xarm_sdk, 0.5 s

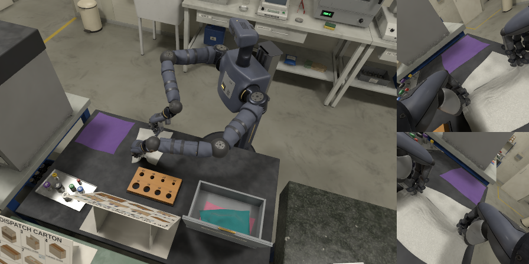R 571 24 841, 9 8 -99, 85 -53 4, 0, tips 15 42 121, 22 50 126, 5 52 122, -12 45 119, -28 49 109. L 684 138 841, -6 -11 -99, -67 74 -4, 0, tips 17 -32 123, 21 -47 124, 4 -46 124, -12 -47 122, -28 -49 109. Base. Camera 776 966 2005, -29 -56 -77, -92 39 6
right.set_servo_cartesian([570.6, 24.2, 840.6, 178.0, -6.9, 58.3])
right.set_gripper_position(0)
right.move_thumb(14.7, 41.6, 121.1)
right.move_index(21.7, 50.2, 125.6)
right.move_middle(4.7, 52.3, 121.8)
right.move_ring(-11.9, 44.8, 118.7)
right.move_little(-27.8, 49.4, 109.2)
left.set_servo_cartesian([683.7, 138.1, 840.8, -177.9, -6.8, -137.9])
left.set_gripper_position(0)
left.move_thumb(17.0, -32.3, 123.4)
left.move_index(20.8, -46.8, 124.5)
left.move_middle(3.7, -45.9, 124.5)
left.move_ring(-12.3, -46.7, 121.7)
left.move_little(-27.9, -49.2, 109.0)
base.move(0.0, 0.0, 0.0)

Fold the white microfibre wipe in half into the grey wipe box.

right.set_servo_cartesian([571.0, 24.6, 856.6, 178.0, -6.9, 58.3])
right.move_thumb(20.9, 74.4, 101.3)
right.move_index(17.6, 22.6, 110.4)
right.move_middle(4.1, 49.1, 120.4)
right.move_ring(-11.9, 44.6, 118.6)
right.move_little(-27.7, 49.3, 109.2)
left.set_servo_cartesian([683.7, 139.2, 856.5, -177.9, -6.8, -138.0])
left.move_thumb(21.0, -74.0, 101.3)
left.move_index(18.1, -23.9, 111.6)
left.move_middle(5.6, -34.5, 117.6)
left.move_ring(-12.0, -47.0, 121.5)
